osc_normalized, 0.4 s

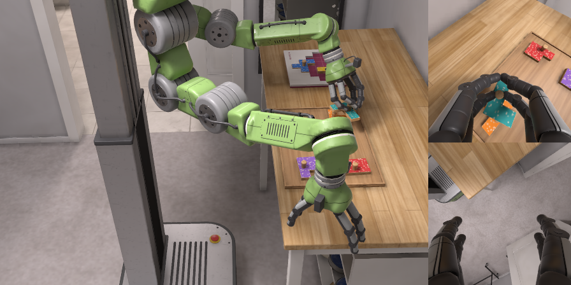R 426 -541 1068, 4 1 -100, 83 -56 3, 126, tips 18 -74 147, 18 74 147, -18 74 147, -18 -74 147. L 600 12 1003, 37 -46 -81, -77 -64 0, 0, tips 18 7 146, 18 -5 146, -18 -13 146, -18 13 146. Base. Camera 231 -1286 1923, -4 78 -63, 100 1 -4

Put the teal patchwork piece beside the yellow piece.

[0.000, 0.000, 0.000, 0.000, 0.000, 0.000, -1.00, 0.000, 0.000, 0.000, 0.000, 0.000, 0.000, 0.000, 0.000, 0.000, 0.000, 0.000, 0.000, 0.022, 0.502, 0.025, 0.000, -0.006, 0.433, 1.00, 0.000, 0.000, 0.000, 0.000, 0.000, 0.000, 0.000, 0.000, 0.000, 0.000, 0.000, 0.000, 0.000, 0.000, 0.000]
